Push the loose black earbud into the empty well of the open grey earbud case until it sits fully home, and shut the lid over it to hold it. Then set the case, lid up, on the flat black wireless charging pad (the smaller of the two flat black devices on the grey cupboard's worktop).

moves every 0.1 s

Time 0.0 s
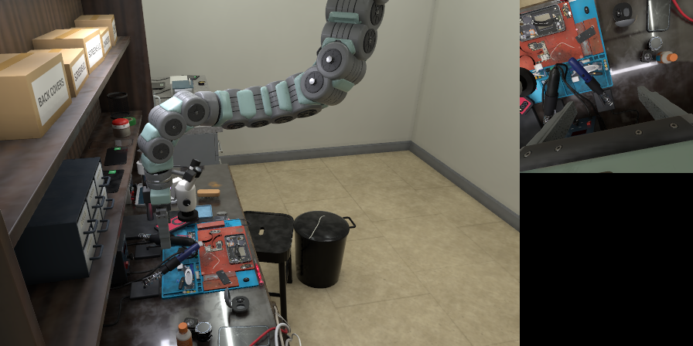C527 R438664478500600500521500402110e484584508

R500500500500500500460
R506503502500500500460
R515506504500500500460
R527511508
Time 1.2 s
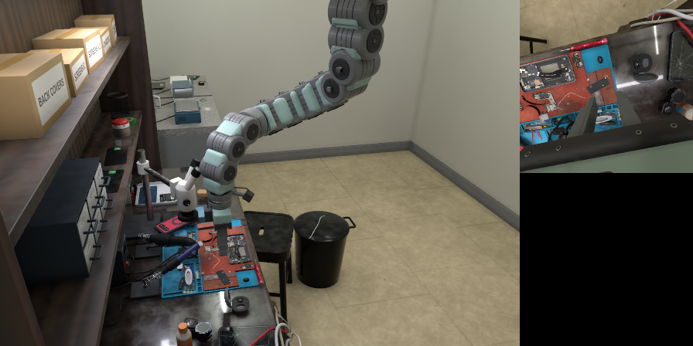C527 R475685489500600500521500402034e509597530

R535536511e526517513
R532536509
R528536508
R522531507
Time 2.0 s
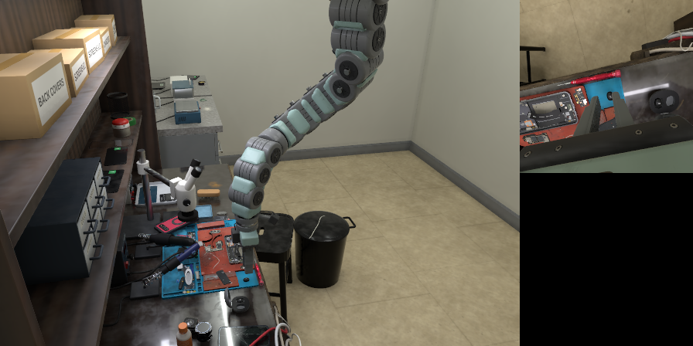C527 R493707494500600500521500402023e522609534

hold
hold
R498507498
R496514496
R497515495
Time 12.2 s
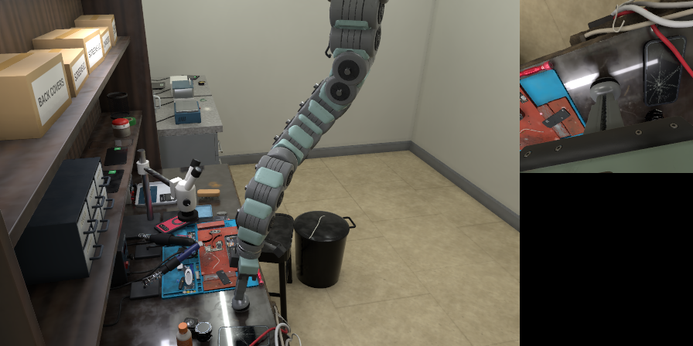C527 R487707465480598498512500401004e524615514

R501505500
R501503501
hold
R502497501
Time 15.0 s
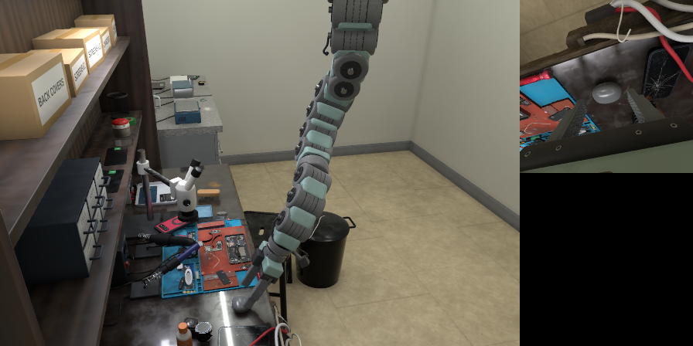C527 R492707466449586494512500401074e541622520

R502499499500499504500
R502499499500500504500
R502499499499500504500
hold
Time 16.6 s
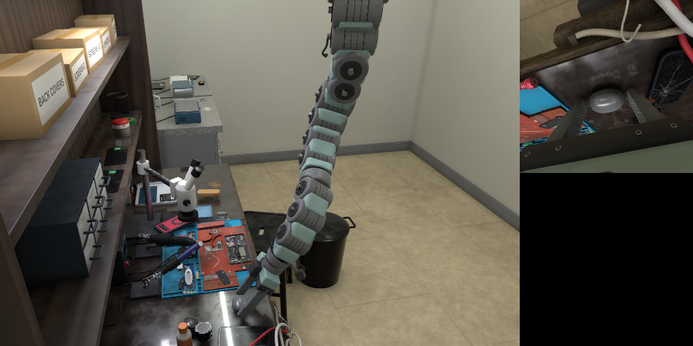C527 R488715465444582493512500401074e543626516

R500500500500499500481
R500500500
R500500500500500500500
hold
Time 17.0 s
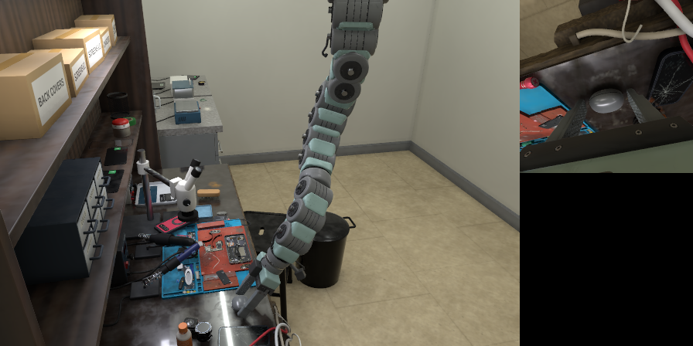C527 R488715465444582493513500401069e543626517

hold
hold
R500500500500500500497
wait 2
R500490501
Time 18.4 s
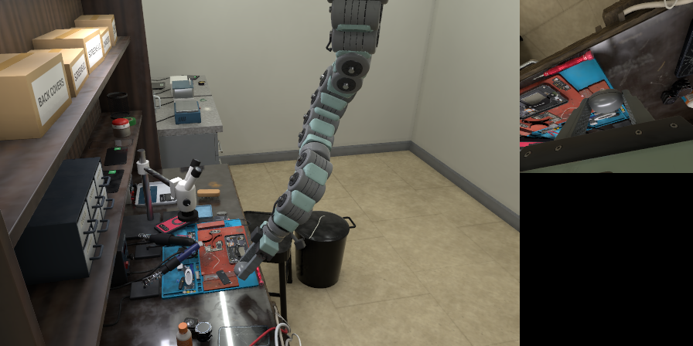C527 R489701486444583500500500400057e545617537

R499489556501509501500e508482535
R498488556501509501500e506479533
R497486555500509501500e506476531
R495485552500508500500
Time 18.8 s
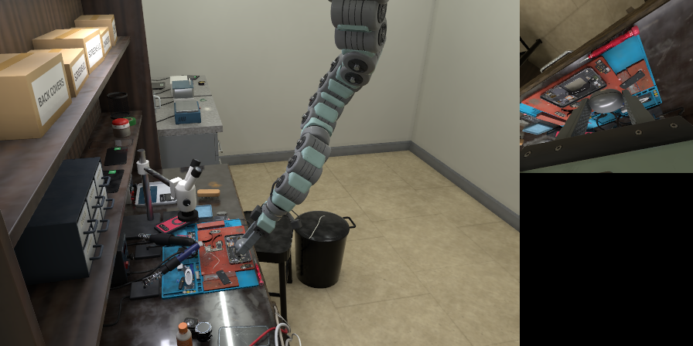C527 R488695512444583508485500401057e547608551

R492485552500508500500
R491485552501509500500
R491485548501510501500
R489486542500509501500
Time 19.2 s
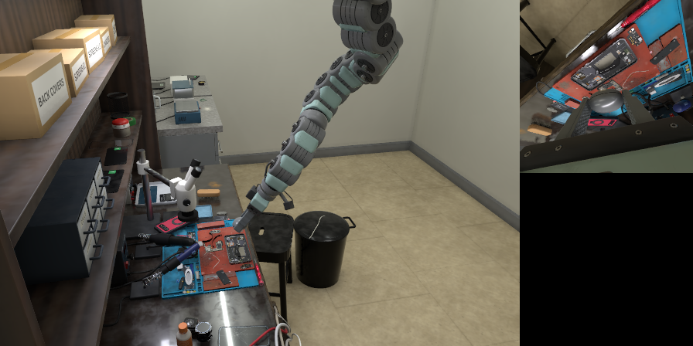C527 R484689532446583515473500404057e549596559

R489487538500508500500e523495503
R488487535500507500500e527503498
R485484539500508501500e522505497
R481481544501508502500e513501499
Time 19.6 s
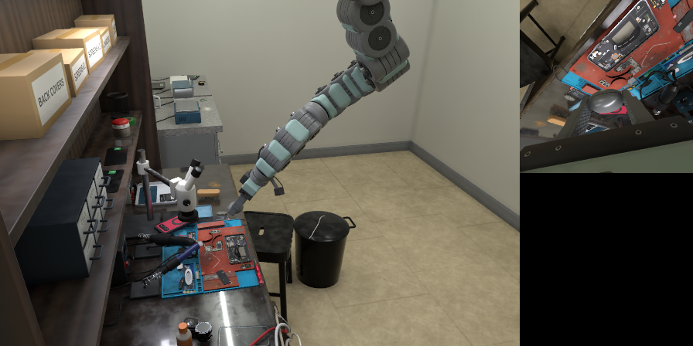C527 R479683548449583521462500408057e557594559

R481481546501509501500e508503498
R479480547501509501500e501505499
R480481547500509501500e500509498
R481481547500509501500e495513497
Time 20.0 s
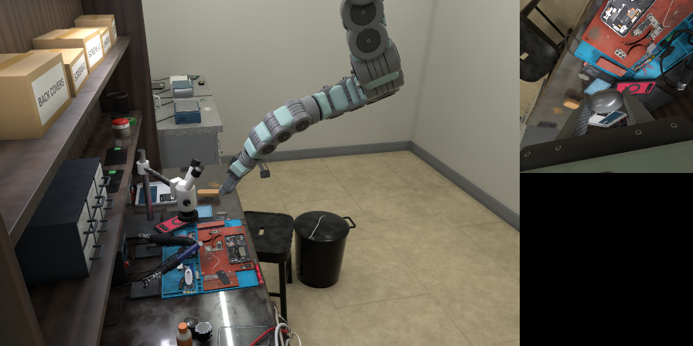C527 R472676565451583527452500412057e558595559

R482481545501509501500e490515496
R482482541501508501500e485508501
R486486531501506501500e485502505
R490491521501504500500
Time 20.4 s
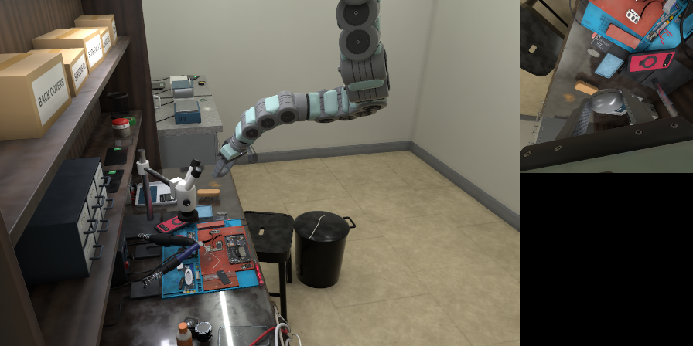C527 R464668585454583533441500419057e553598560

R494495510
R497498503500501500500
R501501499500501500500
hold
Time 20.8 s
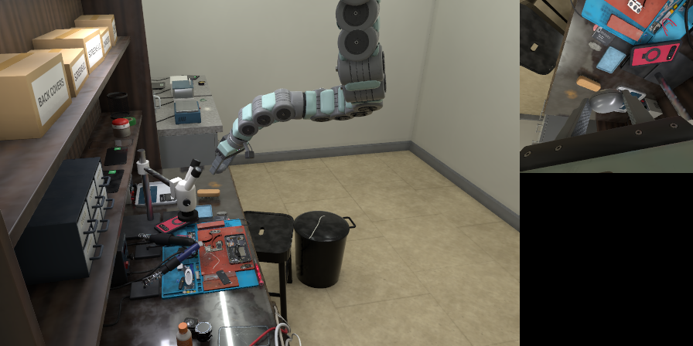C527 R463667588455583534439500421057e551598561

hold
B500499499
B501494497
B502486494
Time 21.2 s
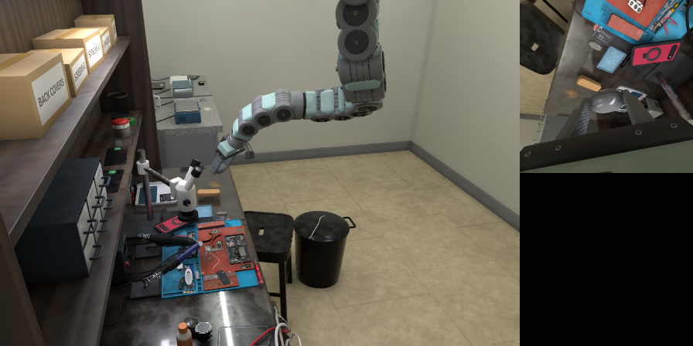C527 R463667589455583534439500421057e550598562

B501478491
B500471488
B500464485
R500499501 B501457482
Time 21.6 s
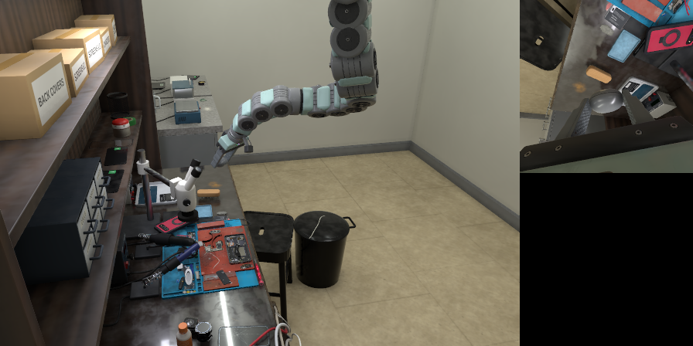C527 R462667605457583536436500423057e549598575

B502451480
B503446477
B504441475
B506437474
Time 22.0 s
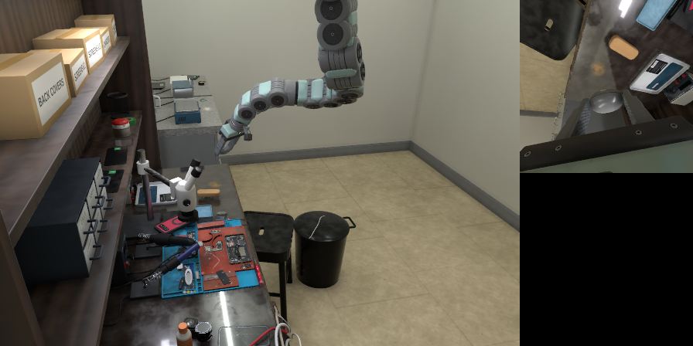C527 R463667631459583539432500427057e548598600

B507434472
B509432471
B511431471
B512430471
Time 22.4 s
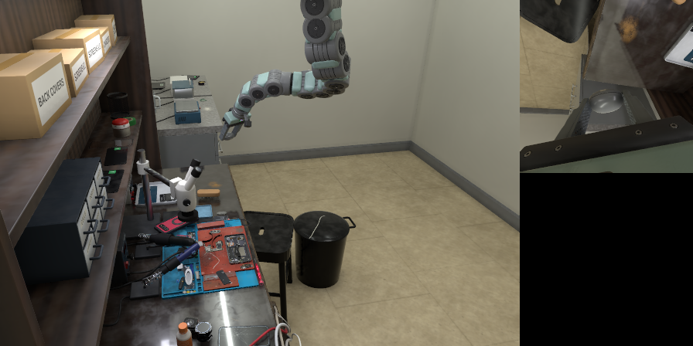C527 R464667675463583542425500434057e545598632

B512430470
B512431470
B511434472
B511437473
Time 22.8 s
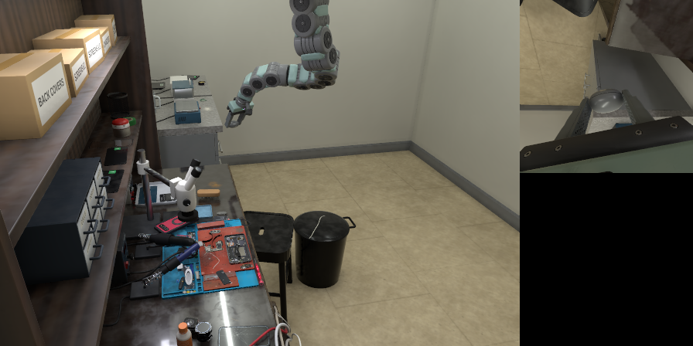C527 R468667715467583546419500441057e545598665

B511440474
B510444476
B509449479
B508455481
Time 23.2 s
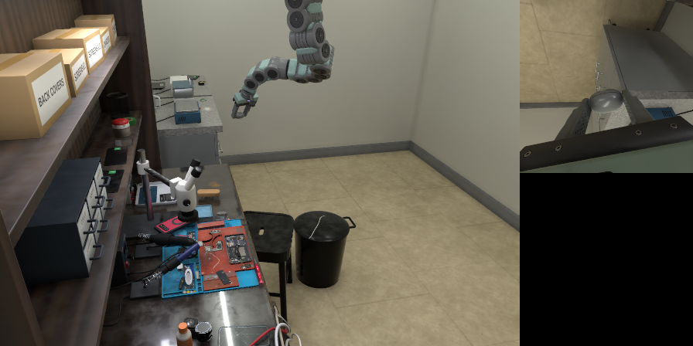C527 R473667747470583548415500447057e547598691

B507461483
B506468486
B505475490
B504482493
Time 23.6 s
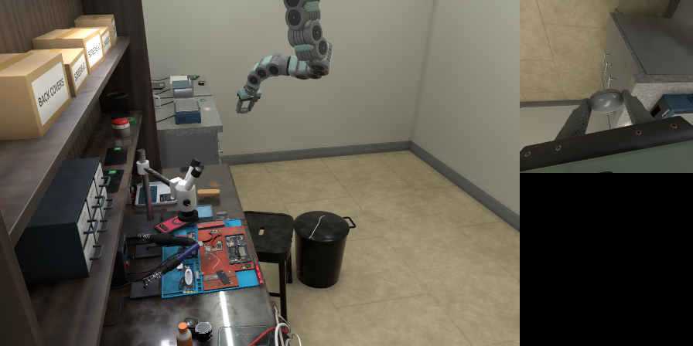C527 R478667766472583549413500451057e548598707

B502490496
B501496498
B501497500
B503494500
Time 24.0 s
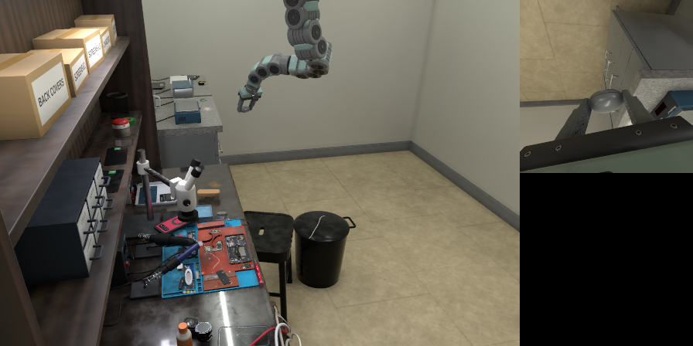C527 R479667769473583549413500451057e549598710

B505489500
B508484500
B509480501
B511476501
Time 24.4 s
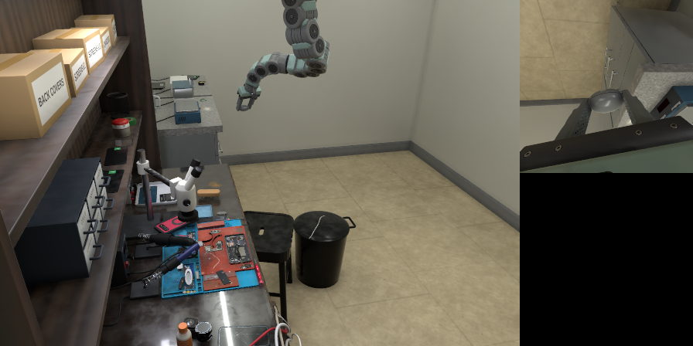C527 R477667776473583549413500451057e547598717

B513473500
B515469500
B516465500
B517462501
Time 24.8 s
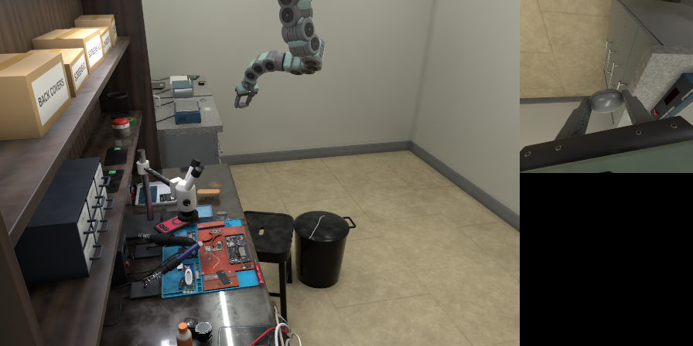C527 R473667790473583549413500451057e543598731

B519459501
B521455501
B522452501
B523449501
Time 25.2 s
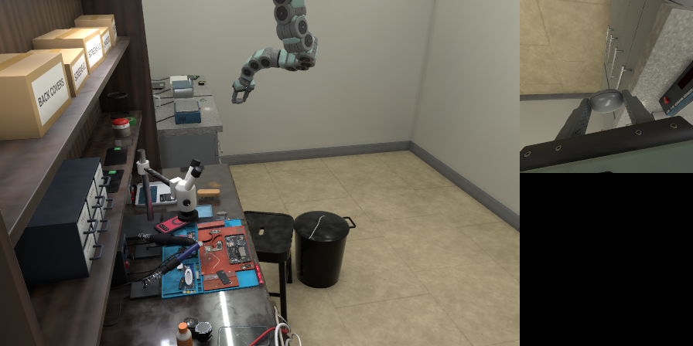C527 R468667811472583549413500451057e538598752

B525447501
B526444501
B527442501
B528440500
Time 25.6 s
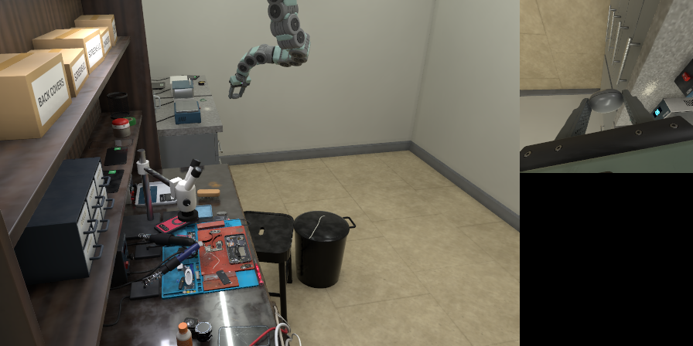C527 R461667837472583549413500451057e532598778

B529438501
B530437501
B530435501
B530434501
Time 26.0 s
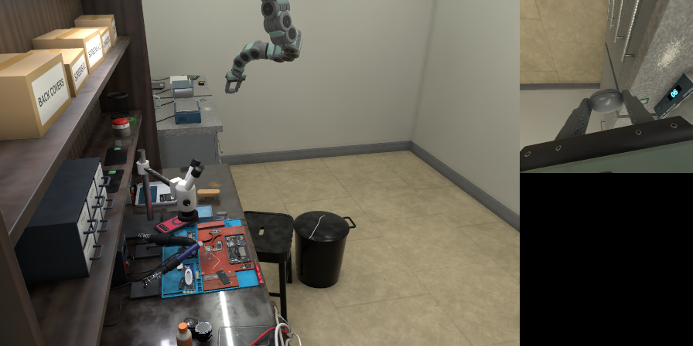C527 R453667866472583549413500451057e524598807

B531433501
B532433501
B532432501
B531432501
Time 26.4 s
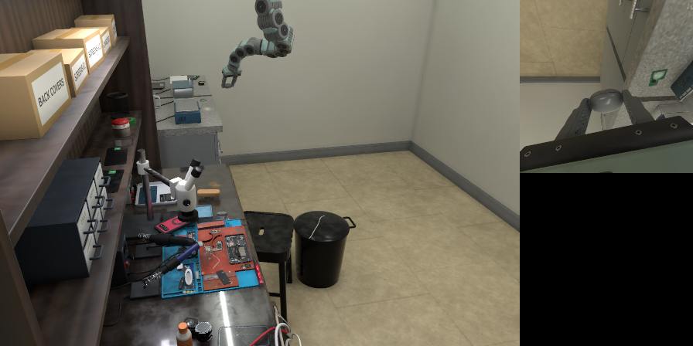C527 R446667894472583549413500450057e516598839

B531432501
B532433501
B532433501
B531434501
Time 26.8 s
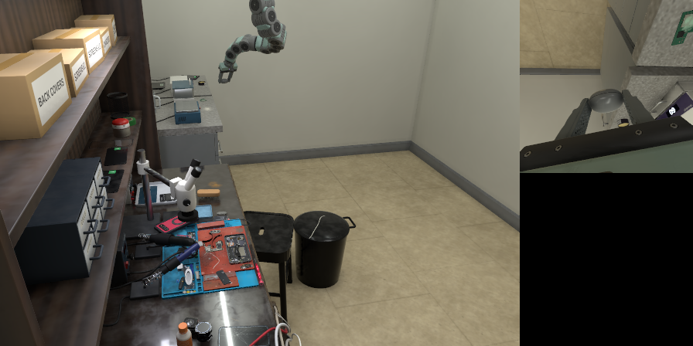C527 R438667925472583549413500450057e508598871

B530435501
B529437501
B528438501
B527440501
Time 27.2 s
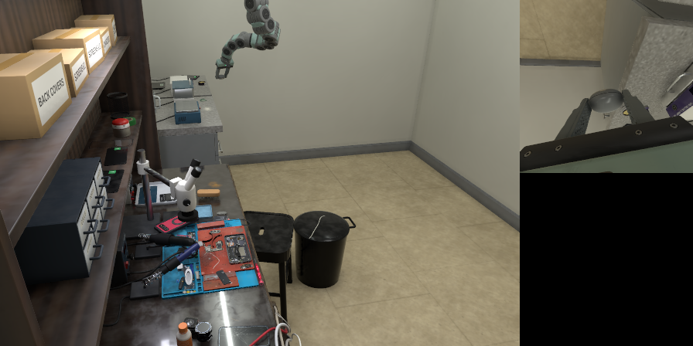C527 R430667955472583549414500450057e500598901

B525441501
B524443501
B522446501
B521449501
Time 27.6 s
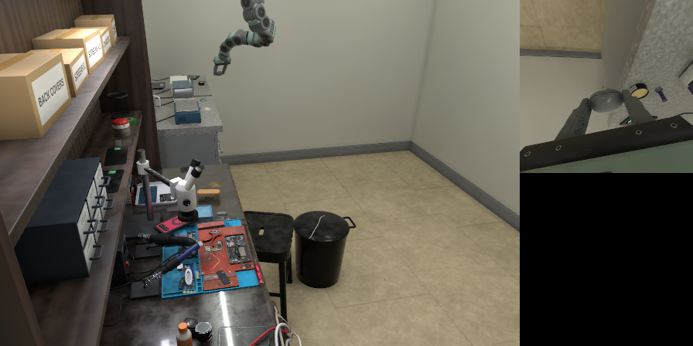C527 R423667982472583549414500449057e494598927

B520451501
B519454501
B515463501
hold
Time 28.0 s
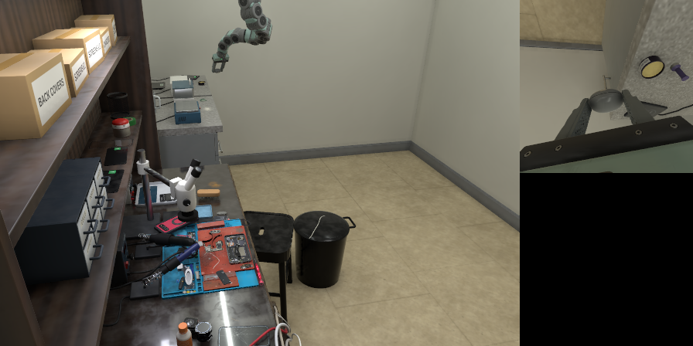C527 R418667999471582549414500449057e489598948

hold
hold
hold
B500500501
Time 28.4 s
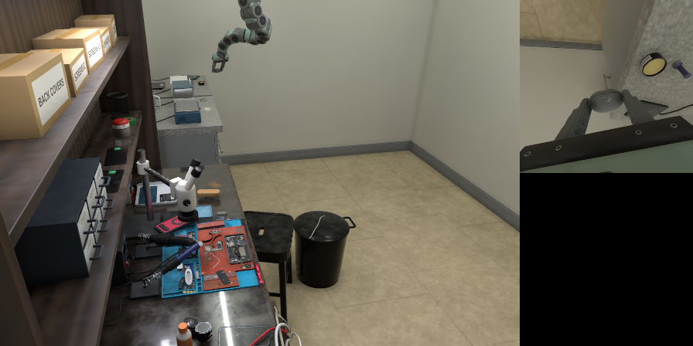C527 R418667999471583549414500449057e489598948

hold
hold
hold
hold
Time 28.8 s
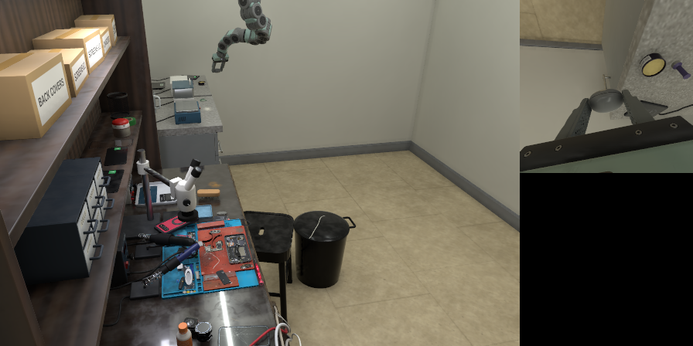C527 R417667999471583549414500449057e489598948

hold
hold
R491496506500499500500
R480491513
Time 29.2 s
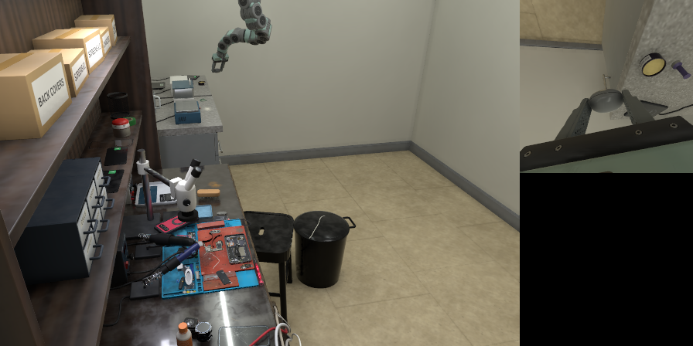C527 R417666999471583548414500449057e488598949

R468484521500498500500
R461481525500497500500
R456478528500496500500
R456479528500497500500
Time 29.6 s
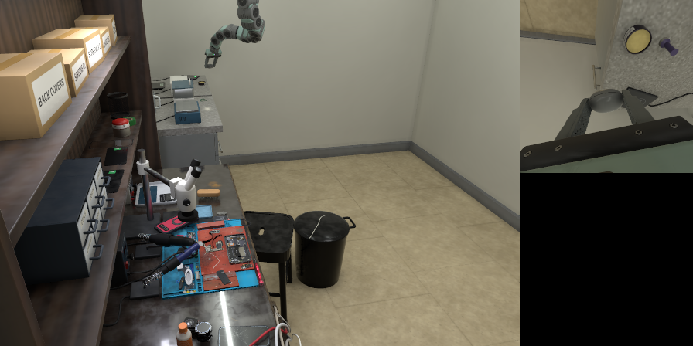C527 R401659999469583547417500445057e474595958

R455478529501497500500
R455478529501497500500
R455477530501497500500
R456478530501497500500
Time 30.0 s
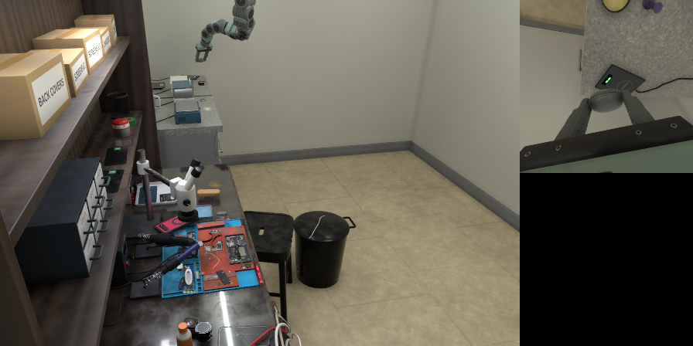C527 R385652999467583545419499442057e454590965

R455478529501497500500
R456478529501497500500
R458478528501497499500
R461481525501497499500
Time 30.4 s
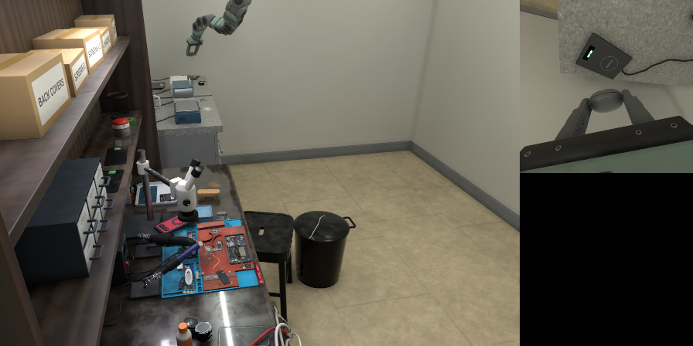C527 R366643999464583543422499437057e430581970

R468484519501498500500e456477507
R478488514501499500500
R490493508501499499500
R497498502
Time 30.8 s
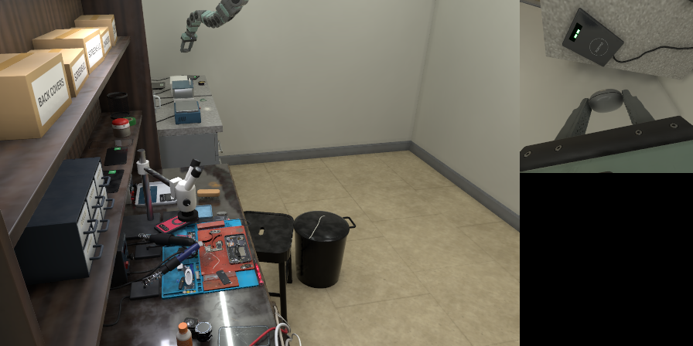C527 R354638999463583542424499435057e416573972

hold
hold
hold
R500501501
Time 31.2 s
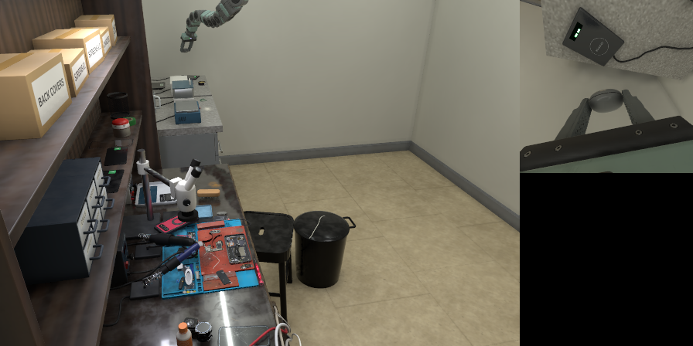C527 R354637999463583542424500435057e416573972

R500505501e501506500
R500512500e501514500
R500519499e501521500
R499524500e500524500
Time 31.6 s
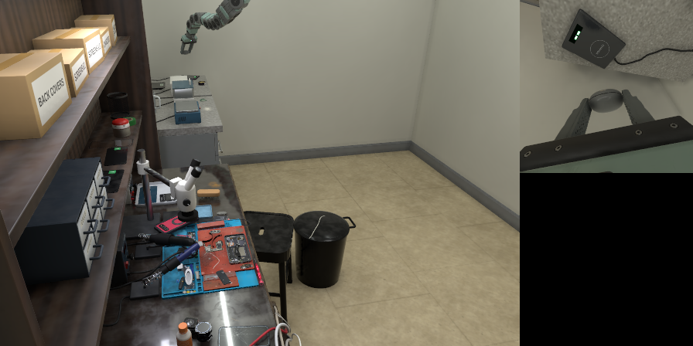C527 R354642999463583543424500435057e416578972

R500529501e500525499
R500528500e500525499
R500524500e501524499
R500523500e501524499
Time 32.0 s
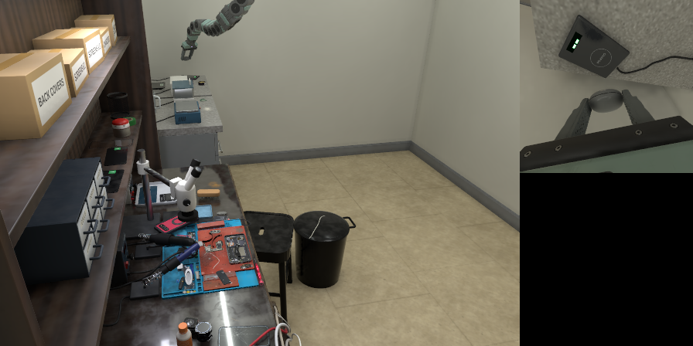C527 R354654999463583542424500435057e415588972

R500522500e501524500
R500522500e501524500
R500523501e500523500
R500523500e500523500
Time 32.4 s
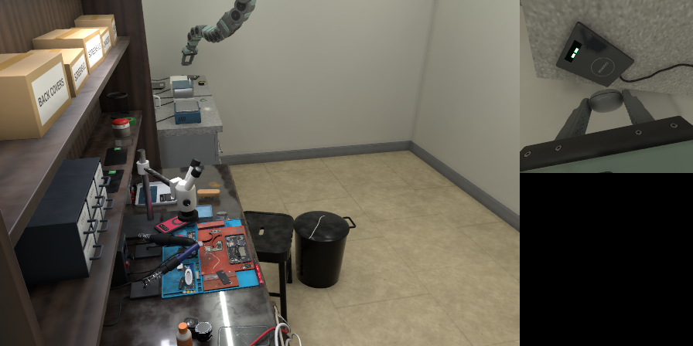C527 R354664999463583543424500435057e416598972

R500522500e500523500
R500520500e501523500
R499515500e501519500
R500507500
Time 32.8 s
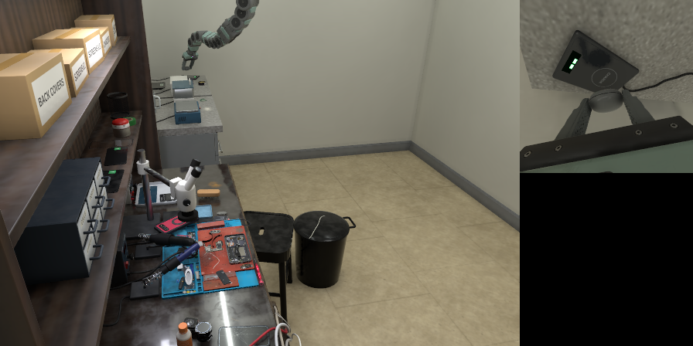C527 R354672999463583543424500435057e416607972

hold
hold
hold
hold
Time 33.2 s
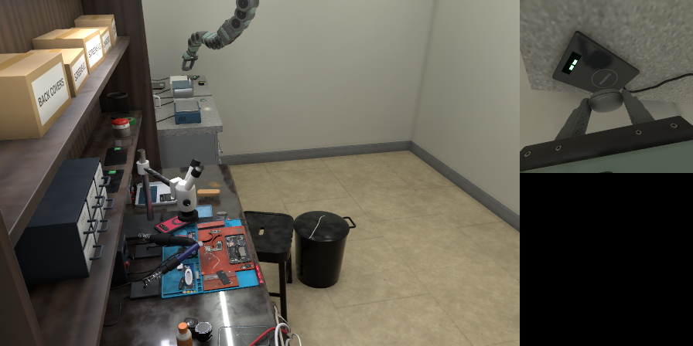C527 R354672999463583543424500435057e416608972

hold
R497510502
R495519504
R495521504
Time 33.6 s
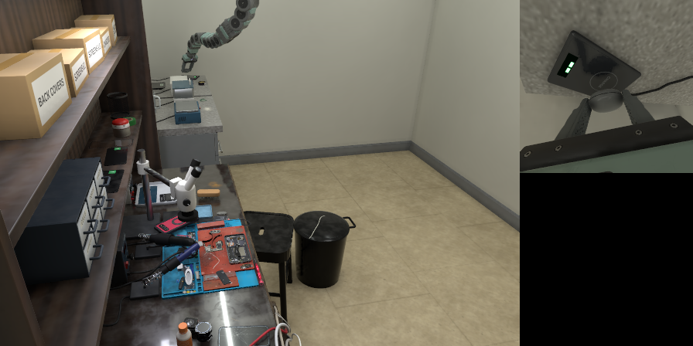C527 R352677999463583542424500435057e413607972

R498520503
R498515502
R499510501
R501510499
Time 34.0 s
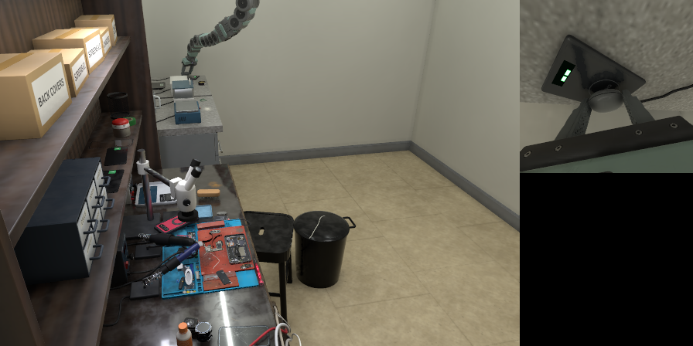C527 R352683999463583542424500435057e410607973

R501509500
hold
hold
R500502500
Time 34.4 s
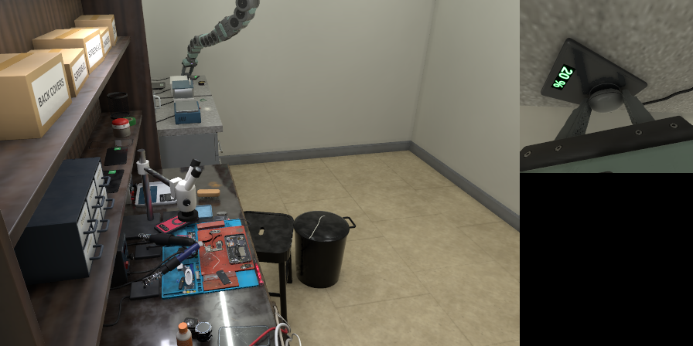C527 R352684999463583543424500435057e409607973

hold
hold
R500500500
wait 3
R500500500500500500519
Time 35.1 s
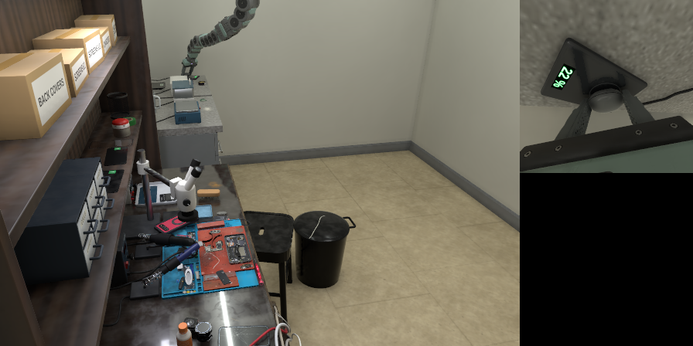C527 R351684999463583543424500435057e409607973

hold
hold
hold
hold
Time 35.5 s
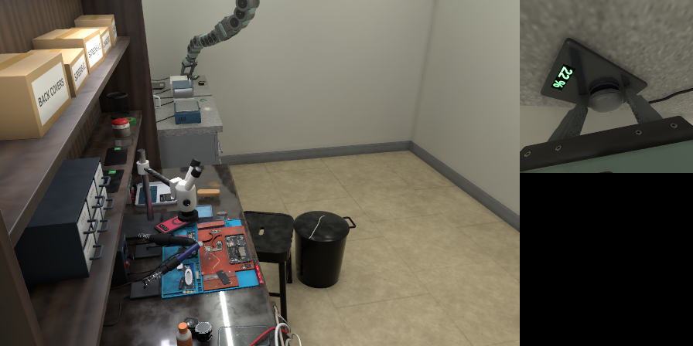C527 R351684999463583543424500435075e409607973

hold
R501498499
R504493497
R506488494
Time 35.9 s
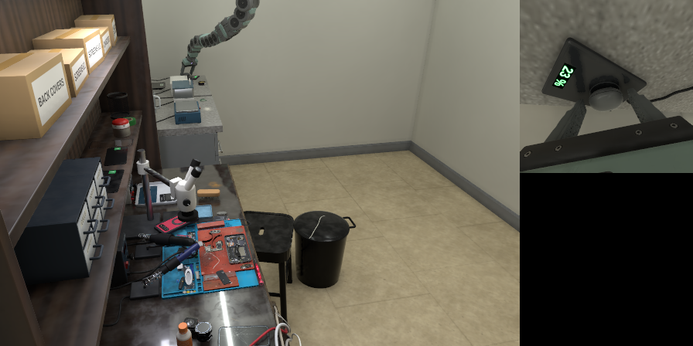C527 R352682999463583543424500435076e411608973

R508483491
R507477490
R508475490
R507474492
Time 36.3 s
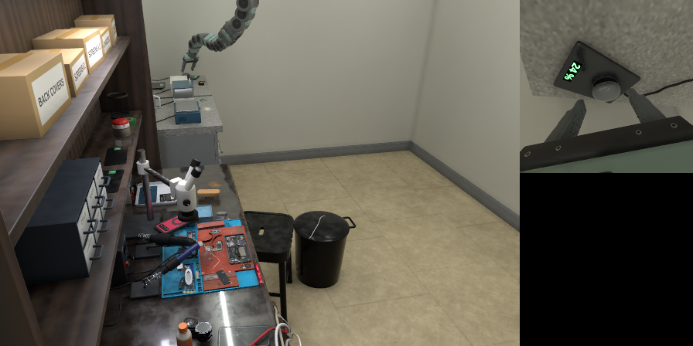C527 R355673999463582543424501435076e419611971

R506481493
R503487496
hold
R501499500
